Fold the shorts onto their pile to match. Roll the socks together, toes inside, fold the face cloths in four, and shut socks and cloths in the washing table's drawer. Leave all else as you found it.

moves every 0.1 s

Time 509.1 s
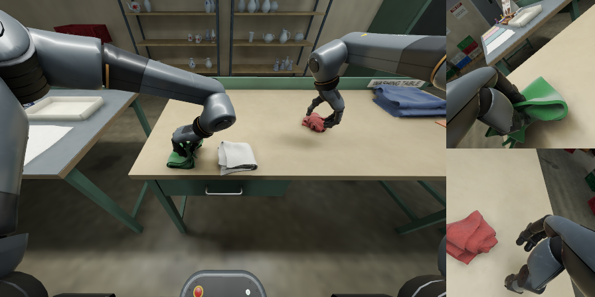C545 R597581377489596525588521457055t517511624i527582625m506582625r484582621e600520292 L471598345490599509598511485004t516467623i524446626m506445625r487451620e432512301 E500545

L500509501501499503500
L501509500501498503500
L501508500501498503500
L500508501
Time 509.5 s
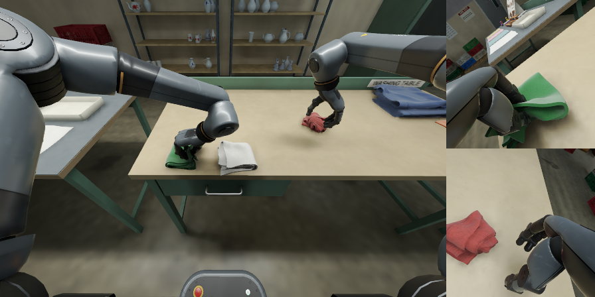C545 R597581377489596525588521457055t517511624i527582625m506582625r484582621e600520292 L471601345485598510598516488004t516467623i524446626m506445625r487451620e435514303 E500545

L500509501501499502500
L500509500501498502500
L500506500500499502500
L500504501
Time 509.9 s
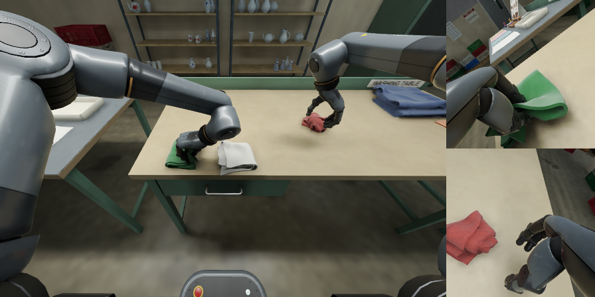C545 R597581377489596525588521457055t517511624i527582625m506582625r484582621e600520292 L471603346482598511598519490004t516467623i524446626m506445625r487451619e438516304 E500545

hold
hold
L500503500500500499500t505463484i498524489m500511495
L502504500500500498500t503477492i499512495m500501498r499492502
L502504500t501505500i502483501m500483500r498477503
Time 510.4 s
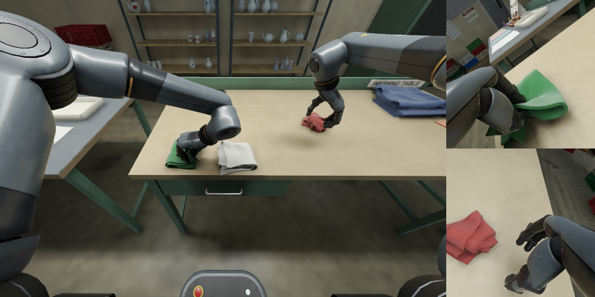C545 R597581377489596525588521457055t517511624i527582625m506582625r484582621e600520292 L472603346484598511598518490006t516466624i524445626m506442625r487447620e438516305 E500545

L503503500499500498500t500526500i503470499m500472499r497467502
L503503500t501530500i503469498m500475500r497472500
L502502500500500499500t501525499i503475496m500478499r498480498
L502502499500500499500t500509499i502484496m500485498r498484497
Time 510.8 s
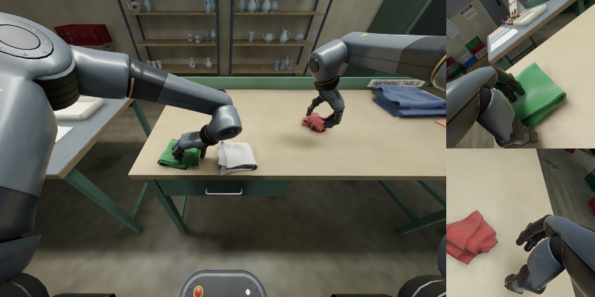C545 R597581377489596525588521457055t517511624i527582625m506582625r484582621e600520292 L473604345485598510598516490066t517494624i527411624m506412624r484415621e438517305 E500545

L503501499500500498500i501492498r499488498
L503501500t500499500i500502501r499492499
L503500500t500499500i499506502m500499500r500497500
L503500500500500499500i499506502m500501501r500500501
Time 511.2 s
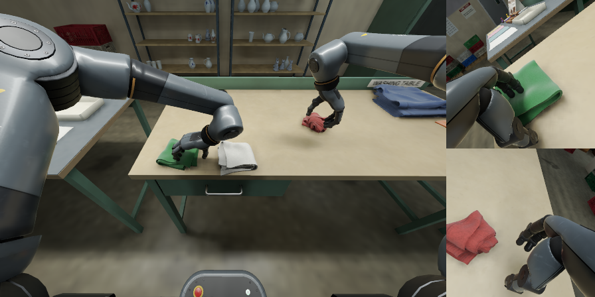C545 R597581377489596525588521457055t517511624i527582625m506582625r484582621e600520292 L475604345486599510598515490070t517494623i528410624m506405623r483405619e438517305 E500545

L503500499500500498500i500504501m500503501r500502501
L503501499i500503501m500505501r500504501
L503501500500501498500i500503500m500505501r500505501
L503500500i500503500m500506501r500505500
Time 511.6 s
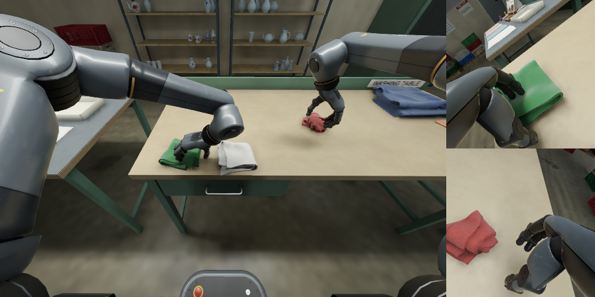C545 R597581377489596525588521457055t517511624i527582625m506582625r484582621e600520292 L476604345489599510599512489066t517494623i527414625m506409624r483409621e438517305 E500545

L503500500500500498500i500502500m500505501r500505500
L503501500m500505501r500504500
L503501500r500503501
L503501499499500498500
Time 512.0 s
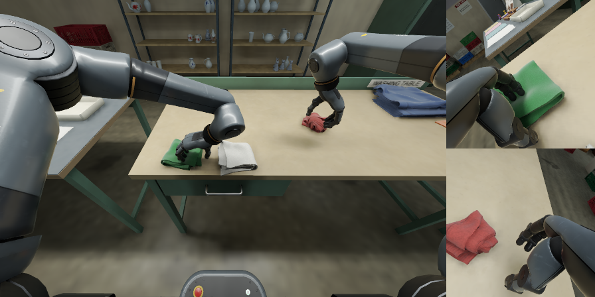C545 R597581377489596525588521457055t517511624i527582625m506582625r484582621e600520292 L477604345490599510599511490063t517494623i527415625m506413625r484413621e438517305 E500545

L503501499i500499500m500503500r500502500
L502502500500500499500
Lr500501500
Li500499500
hold
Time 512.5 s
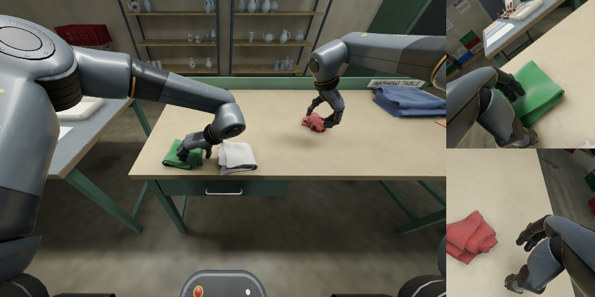C545 R597581377489596525588521457055t517511624i527582625m506582625r484582621e600520292 L478604345491599510599510490063t517494623i527414625m506413625r484414621e438517305 E500545

hold
L500499500500500500500t500494500i500505500m500506499r500505500
L500496500500499501500
L501494501500499502500t500494500i500505500m500505500r500505500
L501494501500499502500t500496500m500501500r500505500
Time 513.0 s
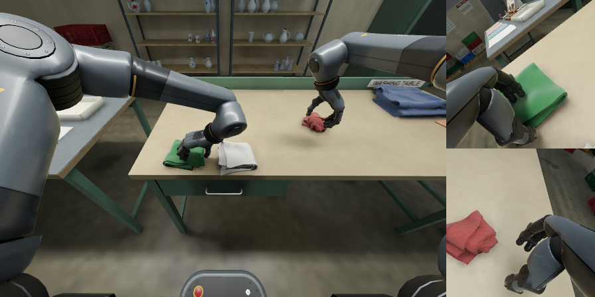C545 R597581377489596525588521457055t517511624i527582625m506582625r484582621e600520291 L478602345489599509599512490053t517488623i527419625m506418624r484419621e439517305 E500545

L502497500501499502500t500488500i500506500m500503500r500505500
L504499499501500502500t500499500i500501500m500501500r500502500
L505500499500500502500m500501500r500498500
L505501499500500502500
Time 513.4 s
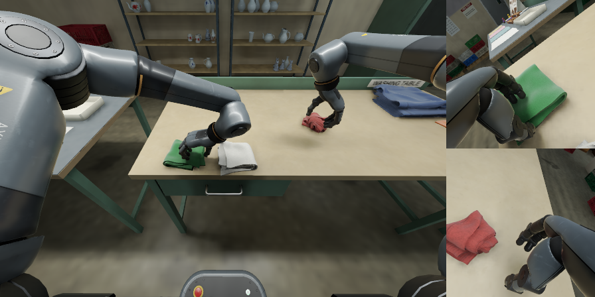C545 R597581377489596525588521457055t517511624i527582625m506582625r484582621e600520292 L479602345486599510598515491045t517483624i526422625m506420624r485422621e442517305 E500545

L502504499
L500507500500500499500
L499508500
L499507500500500499500
